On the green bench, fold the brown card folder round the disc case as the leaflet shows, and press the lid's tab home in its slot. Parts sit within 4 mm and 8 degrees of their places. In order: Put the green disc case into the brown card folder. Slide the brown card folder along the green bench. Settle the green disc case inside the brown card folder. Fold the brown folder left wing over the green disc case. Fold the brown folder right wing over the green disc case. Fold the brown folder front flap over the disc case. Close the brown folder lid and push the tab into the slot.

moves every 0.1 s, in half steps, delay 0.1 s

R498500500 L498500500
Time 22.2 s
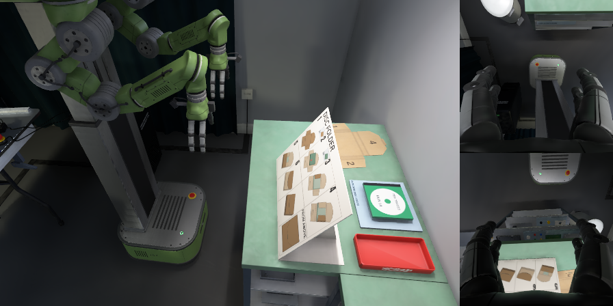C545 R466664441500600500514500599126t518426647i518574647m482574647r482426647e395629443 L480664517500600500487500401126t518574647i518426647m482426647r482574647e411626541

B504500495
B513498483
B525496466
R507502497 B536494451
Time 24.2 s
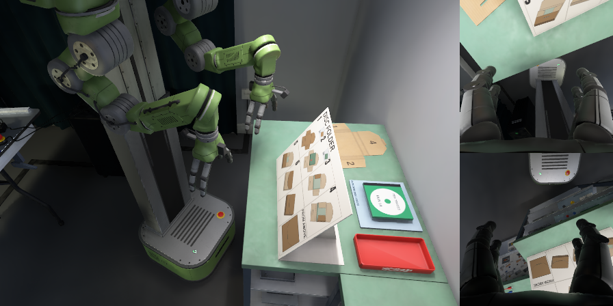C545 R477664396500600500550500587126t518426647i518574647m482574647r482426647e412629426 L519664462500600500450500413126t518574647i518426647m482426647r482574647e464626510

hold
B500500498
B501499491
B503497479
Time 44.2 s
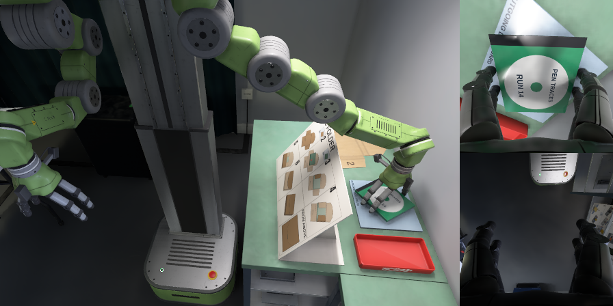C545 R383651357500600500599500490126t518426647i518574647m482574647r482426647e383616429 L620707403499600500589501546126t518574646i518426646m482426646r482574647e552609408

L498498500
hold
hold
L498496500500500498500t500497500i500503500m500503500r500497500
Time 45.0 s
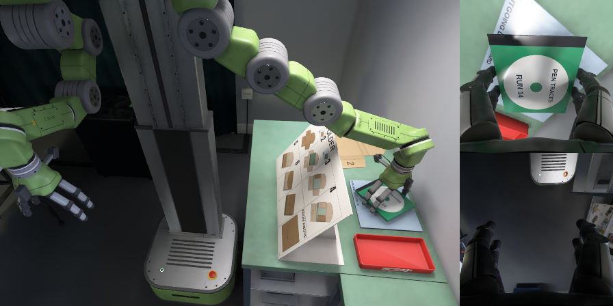C545 R383651357500600500599500490126t518426647i518574647m482574647r482426647e383616429 L620707402500600500589500545123t518569647i518430647m482430647r482569647e551610408

Lt500486504i500526505m500526505r500477505
Li500523504m500523504r500478504
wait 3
L498490500
L498480500
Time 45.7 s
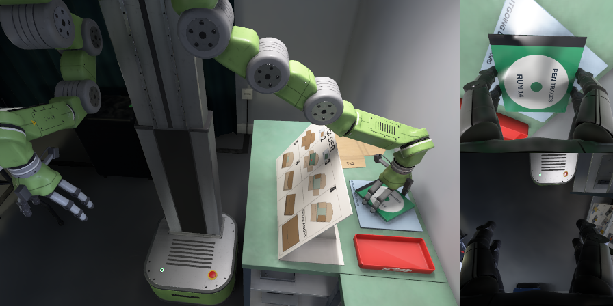C545 R383651357500600500599500490126t518426647i518574647m482574647r482426647e383616429 L620706402500600500589500545120t518569648i518432648m482432648r482568648e550611408

L496464501
L494450503500502500500
L490448501500512500500
L488454502500524500500
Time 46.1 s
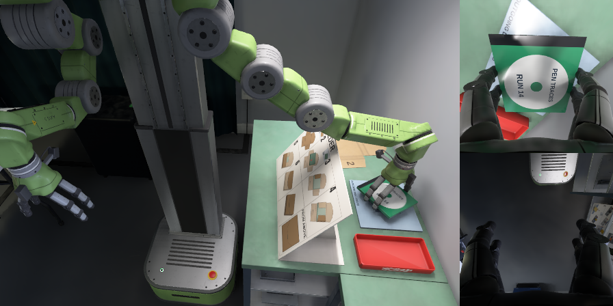C545 R383651357500600500599500490126t518426647i518574647m482574647r482426647e383616429 L620699402500600500590500544120t518569648i518432648m482432648r482568648e544618409

L488462502500532500500
L488464504500534500500
L488466502500536502500
L488468502500534502500
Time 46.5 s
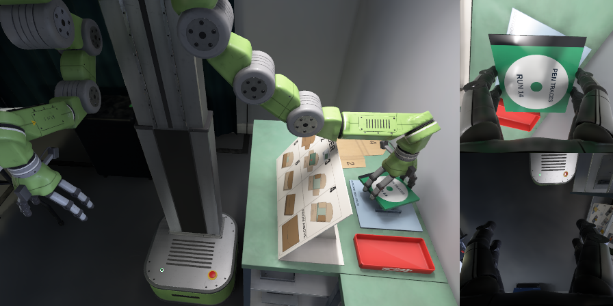C545 R383651357500600500599500490126t518426647i518574647m482574647r482426647e383616429 L618691403501600500597499523120t518569648i518432648m482432648r482568648e540622409

L492472501500526500500
L492480503500518500500
L494488503500510500500
L496494501500504500500
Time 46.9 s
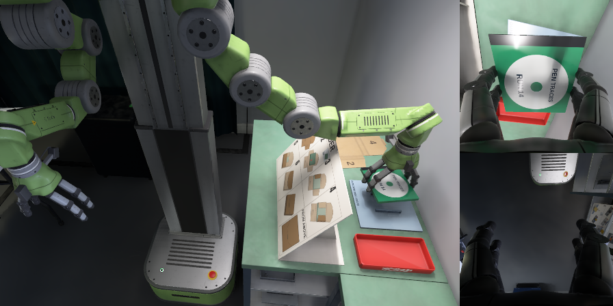C545 R383651357500600500599500490126t518426647i518574647m482574647r482426647e383616429 L616686403501600500600499505120t518569648i518432648m482432648r482568648e539623409

hold
hold
hold
hold
B495499500
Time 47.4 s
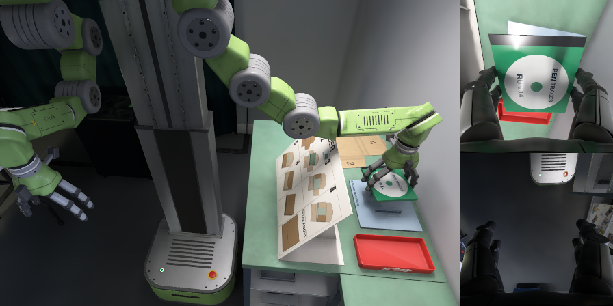C545 R383651357500600500599500490126t518426647i518574647m482574647r482426647e383616429 L616686403501600500600499504120t518569648i518432648m482432648r482568648e539623409

B486497500
B475496500
B466494499
B457492499
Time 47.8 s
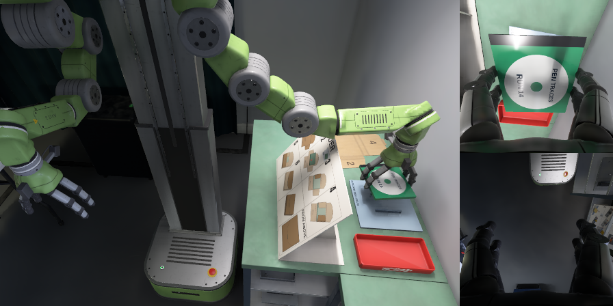C545 R383651363500600501599500490126t518426647i518574647m482574647r482426647e382615438 L616686408501600501600499504120t518569648i518432648m482432648r482568648e538623419

B449491500
B442490500
B438489499
B436488499
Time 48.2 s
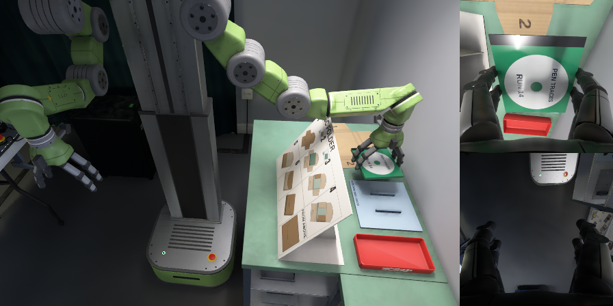C545 R381651386500600500599500489126t518426647i518574647m482574647r482426647e381616462 L614686432501600500600499504120t518569648i518432648m482432648r482568648e536623442

B435488499
B435488499
B437489499
B441490500
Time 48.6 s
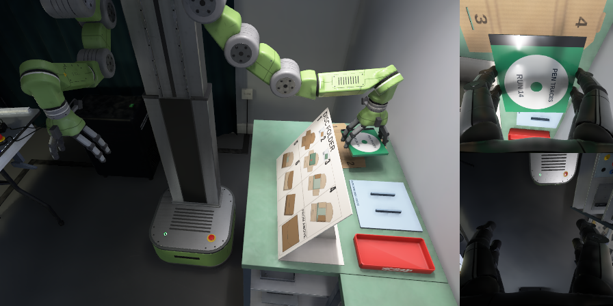C545 R378651414500600500599500489126t518426647i518574647m482574647r482426647e379616489 L612686459501600500600499504120t518569648i518432648m482432648r482568648e534623469

B447491500
B454492499
B462493499
B471495500
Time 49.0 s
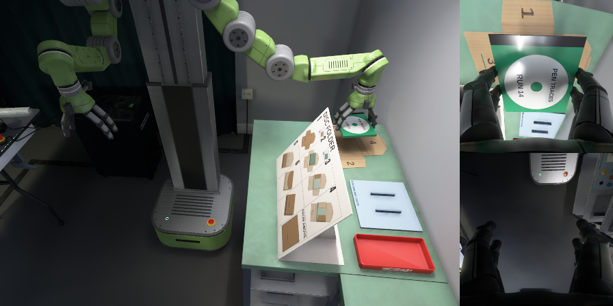C545 R377650437500600500599500489126t518426647i518574647m482574647r482426647e377616509 L611686481501600499600499504120t518569648i518432648m482432648r482568648e533623489

B481496500
hold
hold
hold
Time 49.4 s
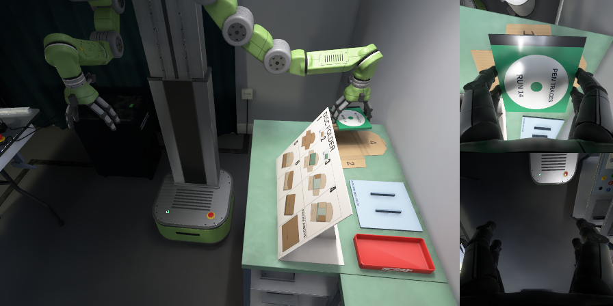C545 R376650443500600500599500489126t518426647i518574647m482574647r482426647e377616514 L610686487501600499600499504120t518569648i518432648m482432648r482568648e533623494

hold
hold
hold
hold
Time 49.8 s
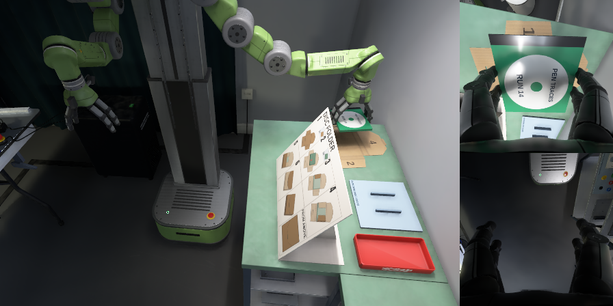C545 R377651442500600500599500489126t518426647i518574647m482574647r482426647e377616514 L610686486501600500600499504120t518569648i518432648m482432648r482568648e533623494

hold
hold
hold
L492516485
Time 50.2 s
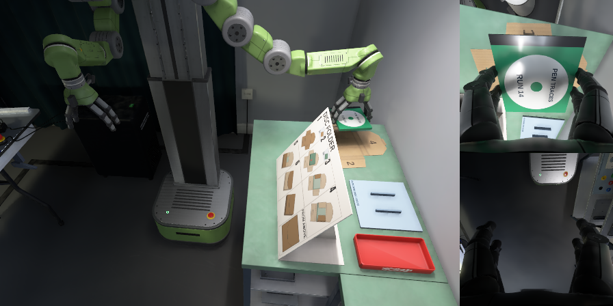C545 R376651443500600500599500489126t518426647i518574647m482574647r482426647e377616514 L610686487501600500600499504120t518569648i518432648m482432648r482568648e533623494

L484538470500498500500
L476564459500496502500
L476578457
L482574470500498500500
